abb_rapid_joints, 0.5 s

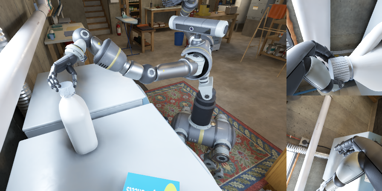R joints 135 51 -29 123 -85 90 -22, 391 -115 504, 31 95 3, 88 -27 -40, 81, tips 13 -10 103, 18 89 104, 3 90 105, -11 90 102, -24 88 86. L joints 114 57 -35 47 -7 -92 -15, 534 752 284, -52 51 -69, -66 -75 -6, 42, tips 8 -15 104, 16 -69 105, 3 -69 106, -11 -59 101, -23 -62 92. Torso joints 190. Camera 108 1087 563, 31 -76 -57, -93 -36 -2
T_ROB_R: MoveAbsJ [135.3,51.3,-28.9,123.3,-84.5,89.7,-21.7], vmax, fine, tool0;
T_ROB_R: g_MoveTo 80.6;
T_ROB_R: Set_thumb [12.5,-10.3,103.3];
T_ROB_R: Set_index [17.8,89.0,104.3];
T_ROB_R: Set_middle [3.3,89.6,105.3];
T_ROB_R: Set_ring [-10.6,89.9,102.2];
T_ROB_R: Set_little [-23.7,87.8,85.8];
T_ROB_L: MoveAbsJ [113.8,57.3,-34.6,47.0,-7.1,-92.4,-14.7], vmax, fine, tool0;
T_ROB_L: g_MoveTo 41.8;
T_ROB_L: Set_thumb [7.8,-14.6,103.9];
T_ROB_L: Set_index [15.6,-69.1,105.1];
T_ROB_L: Set_middle [2.8,-68.8,105.9];
T_ROB_L: Set_ring [-11.3,-59.1,101.3];
T_ROB_L: Set_little [-22.9,-62.0,91.8];
Set_torso [190.4];

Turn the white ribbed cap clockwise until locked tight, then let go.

T_ROB_R: MoveAbsJ [134.9,51.5,-28.9,123.4,-84.6,89.5,-21.8], vmax, fine, tool0;
T_ROB_L: MoveAbsJ [100.1,67.0,-26.4,61.9,11.5,-88.4,-23.2], vmax, fine, tool0;
T_ROB_L: g_MoveTo 26.7;
T_ROB_L: Set_thumb [15.8,-45.5,94.9];
T_ROB_L: Set_index [16.8,-47.9,101.5];
T_ROB_L: Set_middle [3.9,-55.3,102.8];
T_ROB_L: Set_ring [-10.4,-57.3,101.3];
T_ROB_L: Set_little [-23.0,-61.9,91.8];
Set_torso [188.4];
